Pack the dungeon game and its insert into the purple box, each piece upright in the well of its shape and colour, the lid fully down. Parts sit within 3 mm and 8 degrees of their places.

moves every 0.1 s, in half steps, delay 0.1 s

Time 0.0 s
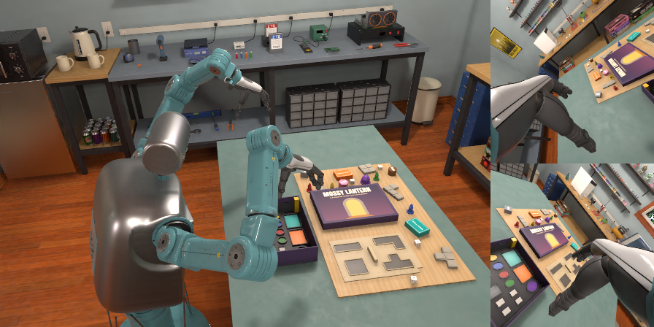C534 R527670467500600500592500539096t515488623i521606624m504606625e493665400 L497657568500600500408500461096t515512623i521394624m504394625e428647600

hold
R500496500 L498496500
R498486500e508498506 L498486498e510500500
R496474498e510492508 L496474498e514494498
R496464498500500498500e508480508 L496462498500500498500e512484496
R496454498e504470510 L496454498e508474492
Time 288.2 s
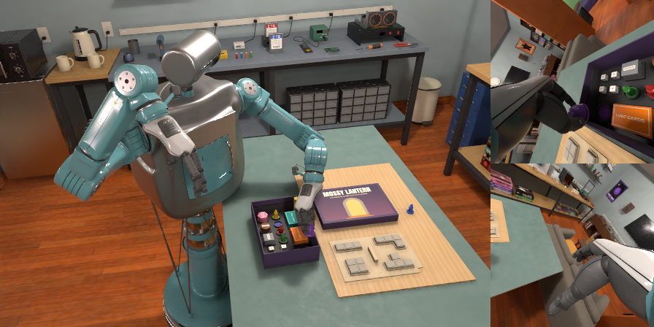C534 R461621420500600500566500425096t515488623i521606624m504606625e397627435 L536713474516595474555513583015t515475624i515433626m507455563e550693573

L486500490498508501500t501494499i501507499
L497500499498502501500t500494499i500506499m500500501
Lm500500502
hold
L502502499t501495499i501505499m500500502
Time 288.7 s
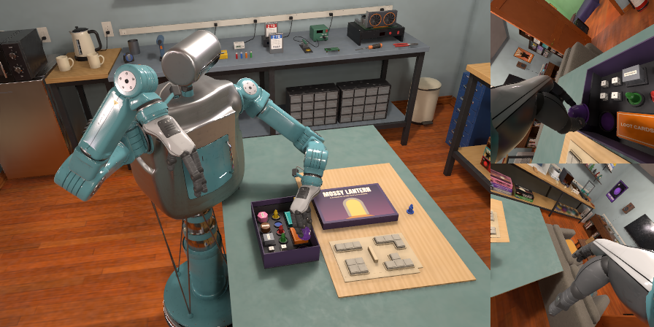C534 R461621420500600500566500425096t515488623i521606624m504606625e397627435 L533713472514595472559514579016t515475624i515433626m507455564e549693570

L503520503501498502500t501496499i501504499m500501502
L503542508t500497499i500503499m500501503
L502554506501498502500m500500503
L501554502t500494499i501506499
L500552500t501490498i502510497m500500499
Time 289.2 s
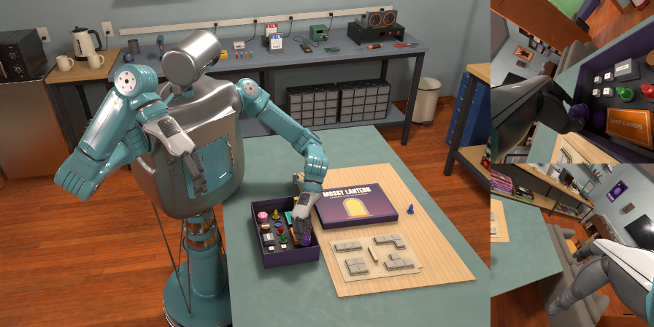C534 R461621420500600500566500425096t515488623i521606624m504606625e397627435 L534722473513595473558515580016t515475624i515433626m507456568e547696572

L500548500t501487497i502513496m500500497
L500536500
L500520500t501485497i502513497m500500497
L503508501t501484496i502515496m500499498
L504502501499500498500m500499498
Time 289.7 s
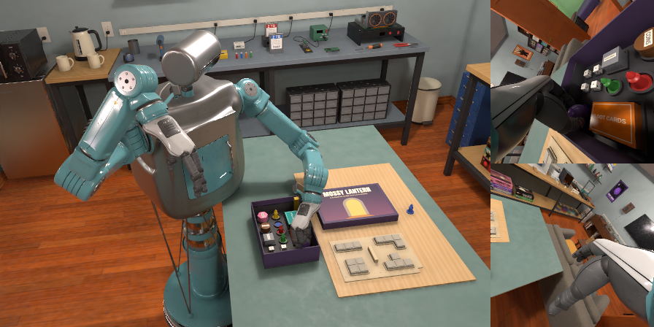C534 R461621420500600500566500425096t515488623i521606624m504606625e397627435 L534731473513595473558515580015t515474624i516434625m507456564e545699574

L502504499501500489500t501486496i501514496
L495508497503500478500t501488497i502512497
L491508499504500473500t501489497i502511497
L491508499504500475500t501490498
L496504499501500485500i501510498
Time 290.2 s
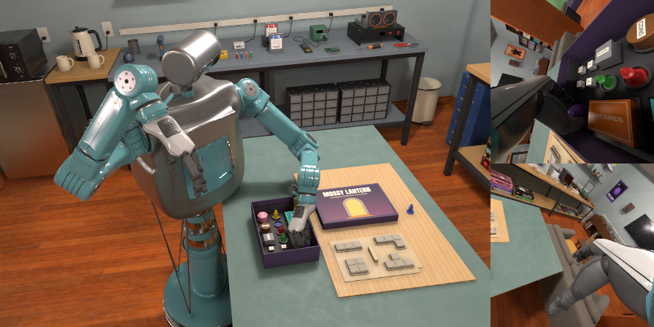C534 R461621420500600500566500425096t515488623i521606624m504606625e397627435 L533732473527593475560505580015t515475624i515434625m507455563e544699573

hold
L500502500t500489498
hold
Lt500492498i501509497
Lt500496499i501505499
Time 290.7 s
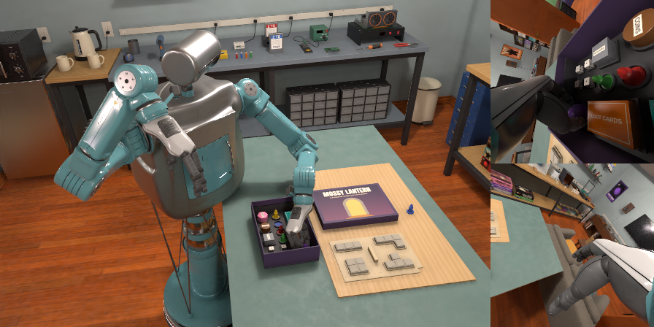C534 R461621420500600500566500425096t515488623i521606624m504606625e397627435 L533733473531592475560502580015t516474624i515433626m507455563e544700572

Lt500499500i500500501
Lt500501500i500499500
Li500499500
Lt500502500i500498500
Lt500503500i500497500
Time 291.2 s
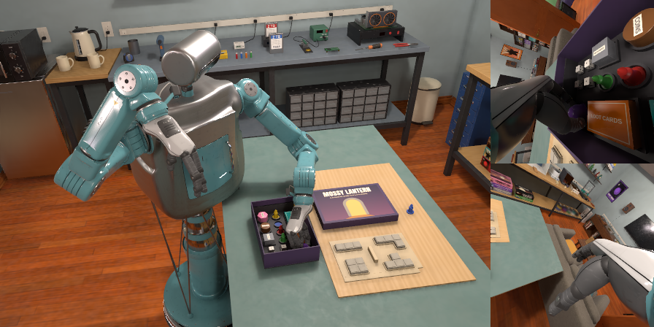C534 R461621420500600500566500425096t515488623i521606624m504606625e397627435 L533733473531592475560502580018t516476624i515431626m507455563e544700572

Lt500508500i500491499m500501504
Lt500506500i500493499m500502507
Lm500502507
Li500499500m500500506
Lm500499504
